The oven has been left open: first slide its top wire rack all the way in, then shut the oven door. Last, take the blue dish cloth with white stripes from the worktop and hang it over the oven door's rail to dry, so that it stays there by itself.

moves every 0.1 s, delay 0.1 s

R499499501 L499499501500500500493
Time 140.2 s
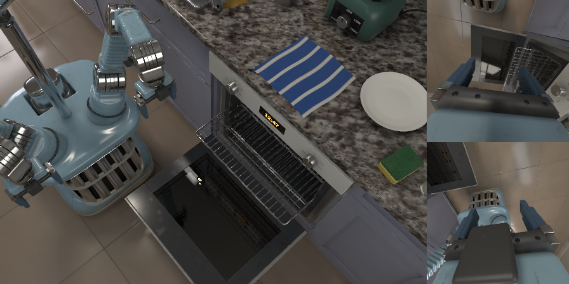C563 R379753338500600500424500434094e316723379 L455746405500600500576500566094e425723469

R502507501501500498500 L502505498501500497500
R506520503504501494494 L507515493502500493482
R510535504507502490500 L513526487503500488500
R513547505508503486497 L517535484504500484489
R516553506509504484500 L519540482505500481500
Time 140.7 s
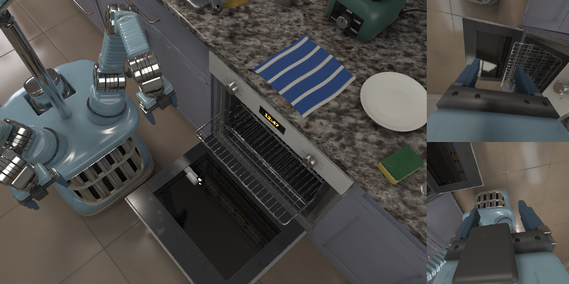C563 R382766340512599508424514437085e311723380 L460756400514599505574486565064e425723468

R516554506510504483496 L519541481505500481489
R516554506510503483500 L519540481505500481500
R516554506510503483497 L519540481505500480488
R516554506510504484500 L519541481505501480500
R516554505510504484496 L519540481505501481489
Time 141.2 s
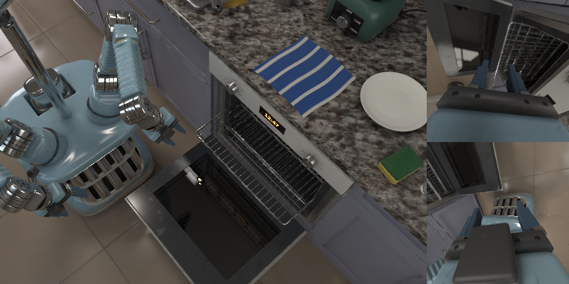C563 R390792342537590522428543445078e307723380 L469775391543589513566459563041e425724463

R516554505510503483500 L519540480505500481500
R515554505510503483496 L519540480505500480489
R515553504510504484500 L519539481505500480500
R515553504510504484497 L518539481505500481490
R515553504509504484500 L518539481505500481500
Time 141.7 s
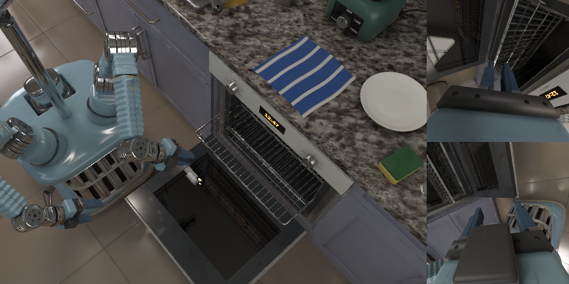C563 R399822345563569535442572461067e317729366 L479798380572566521546432557007e426730442

R515553505509504484496 L518538481505501481493
R515553505510504483500 L521535486504501482500
R515553504510503483497 L526531493503501485500
R515552503510503483500 L532525504502500490500
R515551504510504484496e517571451 L536518513
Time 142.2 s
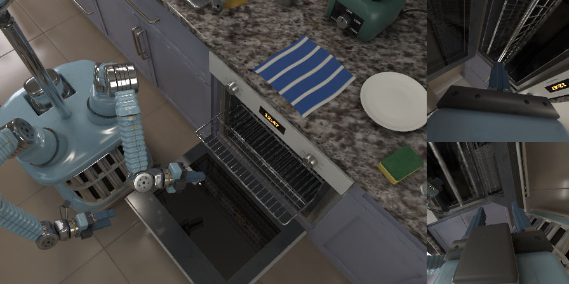C563 R406847347579545540461589476060e325746344 L490814375586544525527419551000e426740425

R515552504510504484500 L537512520
R515551504509504484497 L535507523
R514552503509504483500 L533503524
R513551503510504483496 L532500527
R513552503510504483500 L533498530
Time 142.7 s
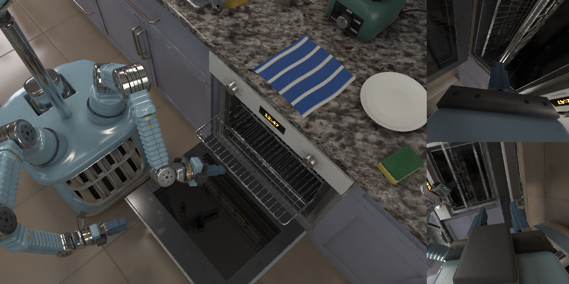C563 R413876349591511540490599497049e332794323 L509820386587542525525418551000e434742428

R513551502510504484500 L537498534
R512547502509504486500 L540499536
R510539503507503488500 L541499537
R506525502504502492500 L541499536
R502511501502501496497 L540499536
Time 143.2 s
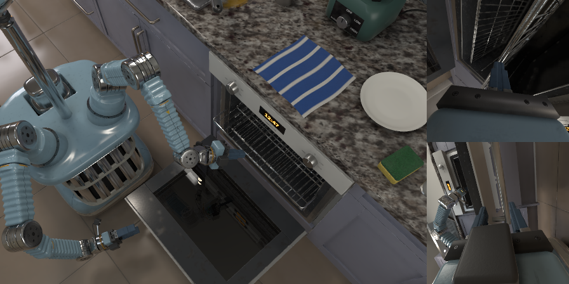C563 R419897350592485536512599511049e335832327 L529820403587542525525418551000e441741437

R501501500501501499497 L536499532
L530499527
L522498520
L515498515
L508498509
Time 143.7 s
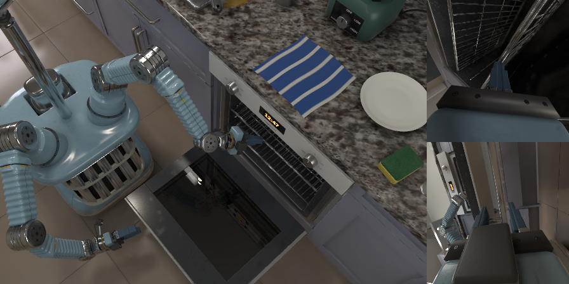C563 R419898350592484535513598512046e335833327 L543820415587542525526418551000e446742442

hold
L502498503
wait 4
R500498500
hold
hold
R502497501 L500498502
R512496506 L492497498
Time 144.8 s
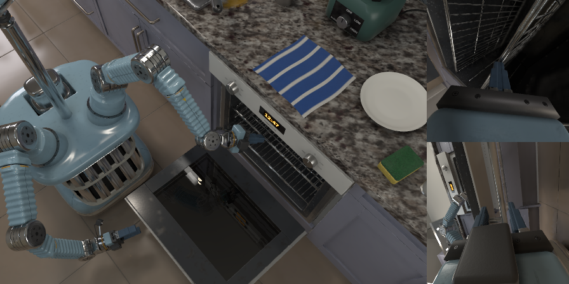C563 R419898350592484535513598512046e335833327 L543820415587543524526418551000e447742442

R524494511e518500504 L480496493
R533493515 L467495485
R535493514 L459493480
R532493512 L456492479
R528493511499500500460 L456490480
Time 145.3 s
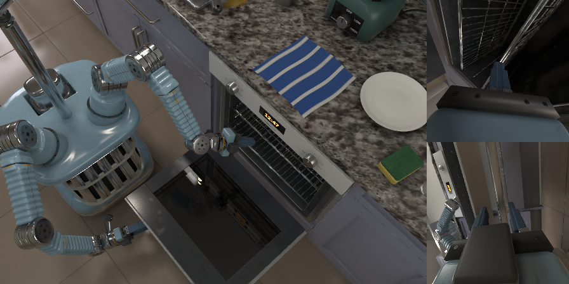C563 R431896355592484535513598512046e342833329 L532818410587542524526418551000e442739441

R521494509500500500460 L458483482501500500500
R515496506500500500460 L462476485503501500510
R509495504500500500467 L470471490508504501507
R509491503 L479468495513508503505
R508485503500500500500 L486464499517510503500
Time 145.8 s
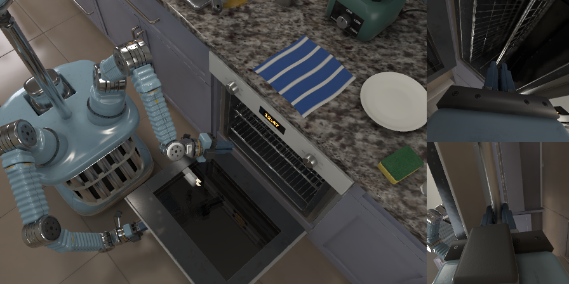C563 R439895358592485535512599511022e347833331 L511808402588541524528415544004e432732444

R508476502499500501500 L491459502518510503503
R507463502498500501500 L494455504518510503500
R508453503499500501500 L496454505517510503504
R509443504499500501500e499451490 L497454505517510503500
R511437505498501502500 L497453506517510503503
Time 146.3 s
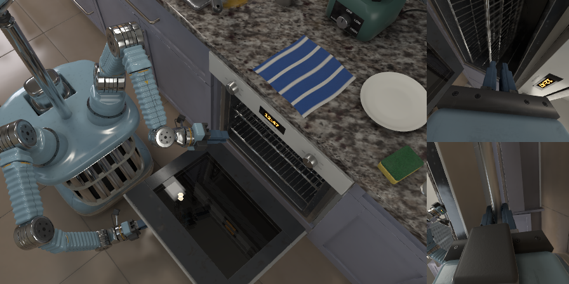C563 R438886358593491536507600507022e345822327 L508790402589540521538409514012e428727455

R513435507498501502500 L497454506517510503500
R515434509499500502500 L497454506517510503503
R517435511499500502500 L497454506518510502500
R519436513498501502500 L497454506518510502503
R521438515498501502500 L497454506518510503500
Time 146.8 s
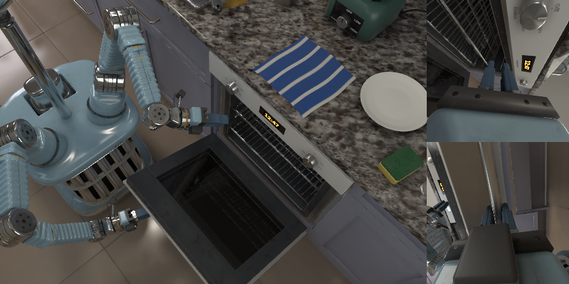C563 R441859360593501537499600499022e342793325 L506767405590540517542412479018e425723468

R523438517498501502500 L497454506517510503503
R525441519498501502500 L497454506517510503500
R527442520498500503500 L497454506517510503503
R528445522497500503500 L499456507518510502500
R530446523497501503500 L501459507518510502503
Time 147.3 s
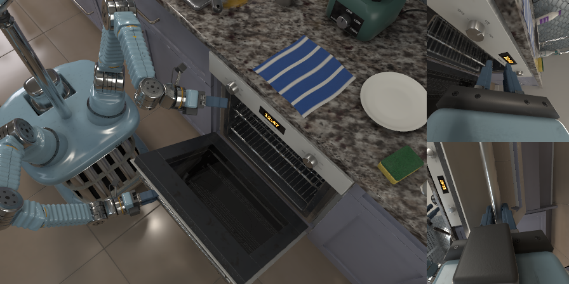C563 R450832367593511536491599492022e343767333 L505744408591540513541426447027e423722475

R532448525497501502500 L505462508517510503500
R533450527498501502500 L509466510517510503500
R535452528498500502500 L515471512518511503500
R536454529498500502500 L520476513518511502506
R537457530498500502500 L526481515517510502500
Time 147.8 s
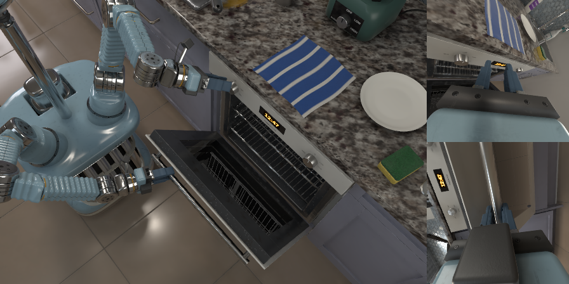C563 R463810379591522534482597485022e346749347 L508726412590542509532449420030e422722476

R537460531497501503500 L530486516517510503500
R538463532497501503500 L534490517518510503500
R539465533497500503500 L538493518518511503506
R539468533498500503500 L540496519517511502500
R539471534497500503500 L539496519517510502500
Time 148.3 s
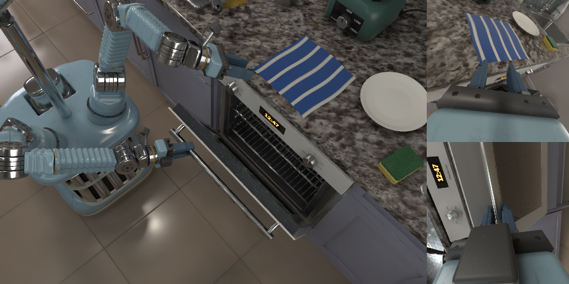C563 R481793394589532532474594478022e356743359 L524720419589545506518477404042e425723474

R539474534497500503500 L533497516515508502500
R538477533497500503500e536514523 L525496512511507501500
R535481531498500502500 L514497508506504500500
R530482527498500502500 L504497504503502500500
R524485522499500501500
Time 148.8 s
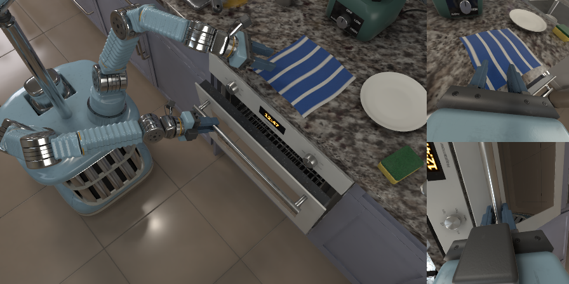C563 R502782413586542529466589471022e377751373 L539719427588547504505500400042e431726470

R518487517500500500500
R512489512500500499500
R506490507500500499500
R502491503
hold
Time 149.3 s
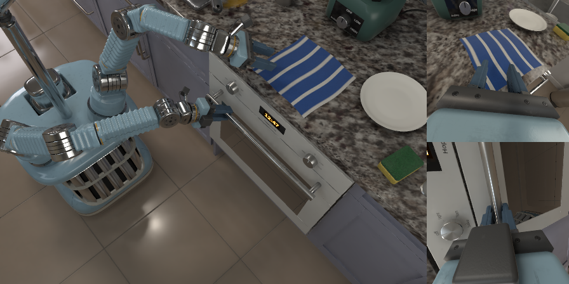C563 R510781420584546528463587468022e384755379 L539719427588547504505500400042e431726470

hold
R501491503 L499498500
L499498500
R501493503501500498510 L502502500
R499491502 L509508501500500501500
R494493499501500499521 L513515501500500502500
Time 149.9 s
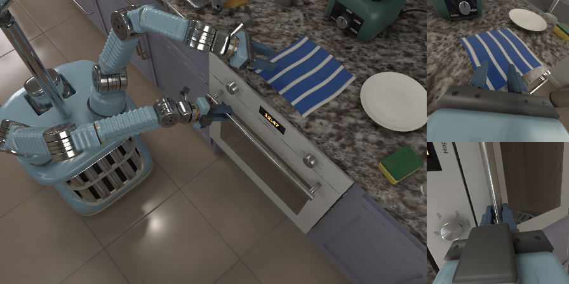C563 R511779420585546528463587468032e384755380 L540720427588547504505500400042e432726469

R488491496 L514520501500500503500
R479489492 L509518501
R471484489 L504515500
R463483486 L499508500499500500486
R458486480
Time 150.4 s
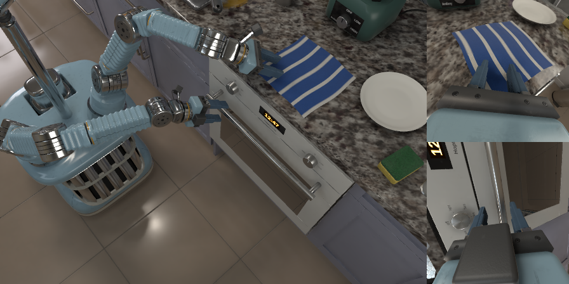C563 R501774417585544528464588469052e373747373 L546729427587550504505500400042e433727469

R455492475e457478477 L498501500500500501490
R454497470e454483476 L499501499500500501490
R452499467e453488474 L499501499500500501490
R451500466e452493472 L499501499500500500490
R452500466e452497473 L499501499500500500490
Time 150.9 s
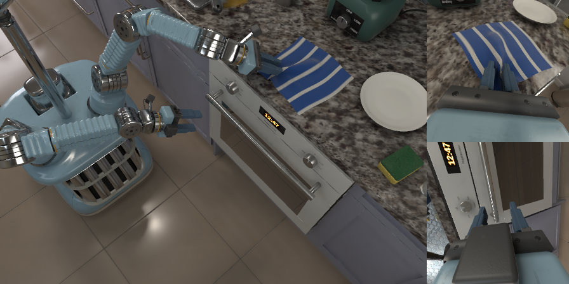C563 R479772403585544528464588469052e350738361 L545729427587550504505500400019e433727469

R453501467e452501474 L499501499500500501491
R452501466e451506475 L497496498500500500495
R452500466e450509475 L494486495500500498500
R452500466e450513476 L487473490500500495500
R451500466e450519475 L479463484501500492500
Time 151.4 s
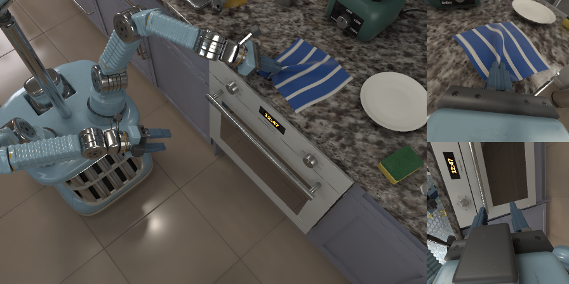C563 R457773388585544528464588469052e330739352 L545728426587549504505500400002e433727469

R451501466e451526474 L473462478501500490500
R452500465e451530476 L468463473500499489500
R452499465e451531481 L465464470500499488500
R452500466e453533485 L465465470501499488500
R451500466e454536488 L465466470501499488500
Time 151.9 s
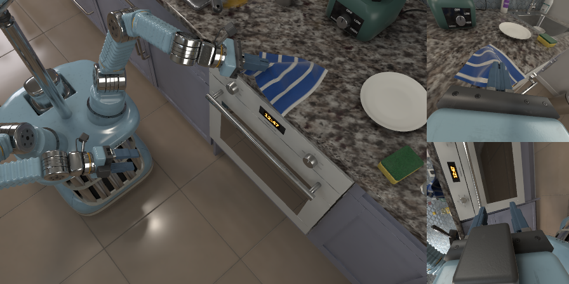C563 R431773369585544528464588469052e300753340 L530709413595531506506500400002e427724464

R452500466e456537491 L465466470501499489500
R456500469e462535494 L465466471501499489500
R463499474e470529497 L464467470501499489500
R475499483e481520499 L465467471501499488500
R488498492 L465466471500499488500
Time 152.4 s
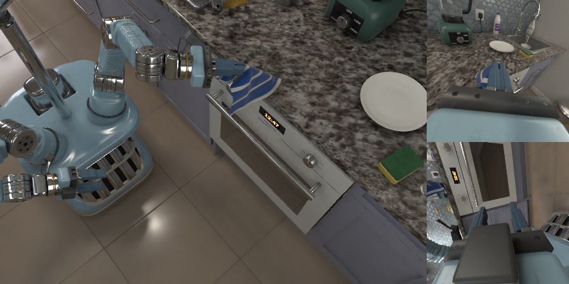C563 R411774355585544528464588469052e284767338 L513694399599514507507501400002e423724456

L473473475500499490500
L487485483500498494500
L507501495500497499500
L526518509499497505500
L538529519499497509500
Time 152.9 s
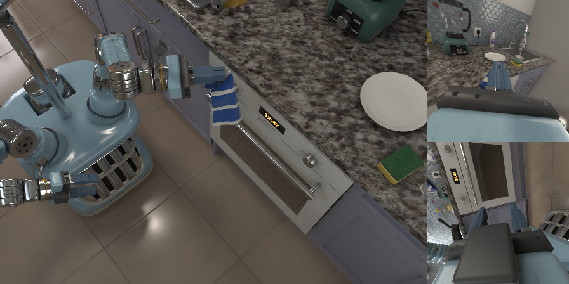C563 R408774352585544528464588469052e281769338 L504684388599502510510500401002e419727443

L542533522499497510500
L541532522499497509500
L538529521499497506500
L536525521499498504500
L535523520499498502500
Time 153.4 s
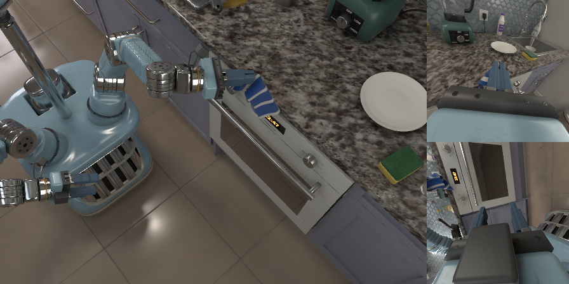C563 R408774352585544528464588469052e281769338 L525701398597516516516500401002e429729448

L531521519500498501500
L525517516500498500500
L517511512
L508504506
hold
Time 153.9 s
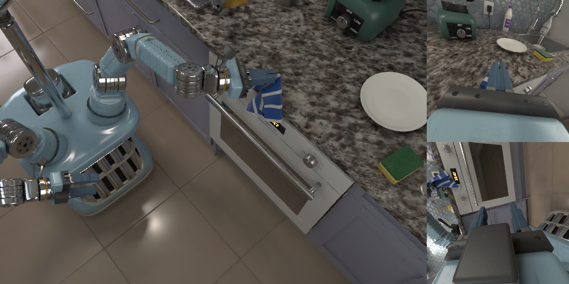C563 R408774352585544528464588469052e281769338 L538710406597518519519500402002e433730451

hold
hold
hold
hold
L499497501
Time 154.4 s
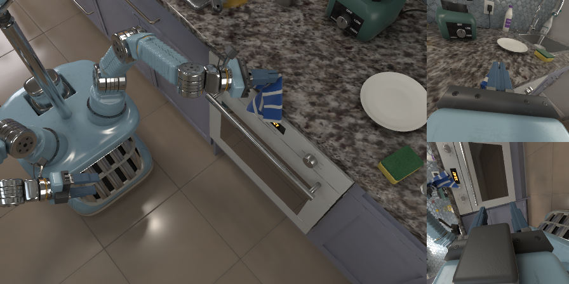C563 R408774353585544528464588469052e282769338 L539710406597518518519500402002e433730451

hold
hold
hold
L498507500
L497517499
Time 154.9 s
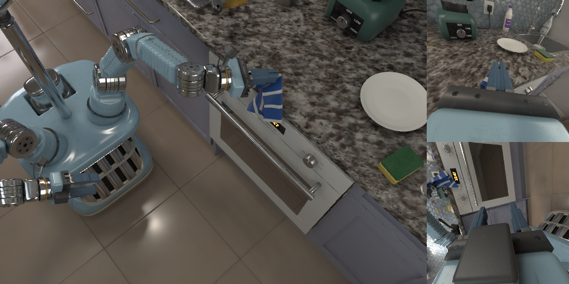C563 R408774352585544528464588469052e281769338 L538710406597518518519500402002e433730451

L495526498
L493530496
L489529492502500499500
L487528490504500498500
L489530492504500498500
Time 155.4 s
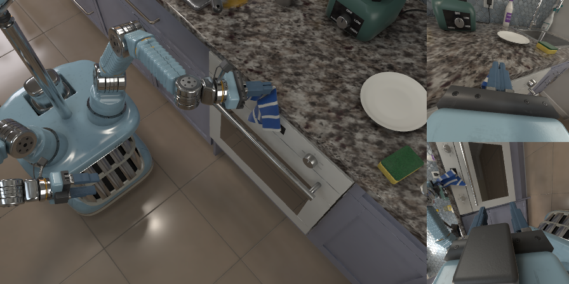C563 R408774352585544528464588469052e282769338 L535724403597516519519502402002e430727455

L493535495
L497538499502499500500
L499539500
L500539501501500500500
L500538501501500499500
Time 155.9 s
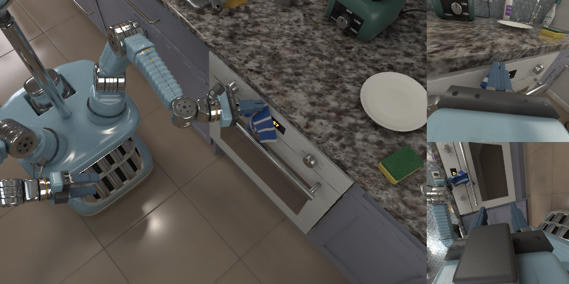C563 R408774352585544528464588469052e282769338 L532743401597513520519505402002e430728454

L500532501
L499525501501500500500
L499514501
hold
hold
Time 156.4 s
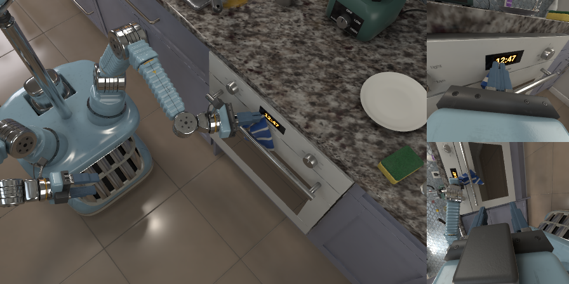C563 R408774352585544528464588469052e281769338 L532756401597512520519507402002e431728453

hold
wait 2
L496503497498500504500
L491509493496499508500
L485515488494499511500
L482518486493500513500
